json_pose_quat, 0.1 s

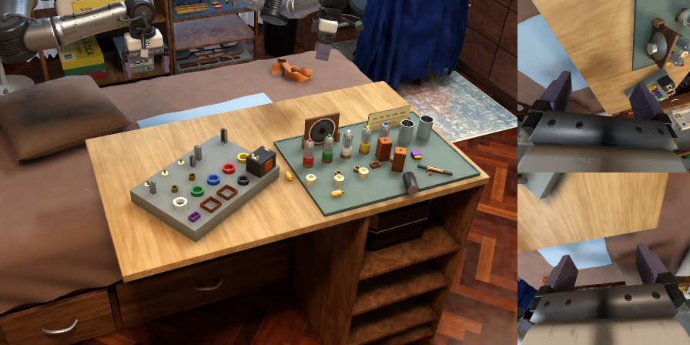R 446 44 1033, 0 0 -100, 0 -100 0, 94. L 444 589 991, 15 -22 -96, 89 -40 23, 94. Base. Camera 1916 -198 1829, -73 29 -62, 36 93 1
{"right": {"position": [0.446, 0.044, 1.033], "rotation": [0.000, -1.000, 0.000, -0.001], "gripper": 0.094}, "left": {"position": [0.444, 0.589, 0.991], "rotation": [0.136, 0.835, 0.533, 0.003], "gripper": 0.094}, "base": [0.000, 0.000, 0.000]}

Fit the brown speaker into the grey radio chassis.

{"right": {"position": [0.447, 0.044, 1.033]}, "left": {"position": [0.486, 0.580, 0.963], "rotation": [0.127, 0.798, 0.590, -0.014]}}
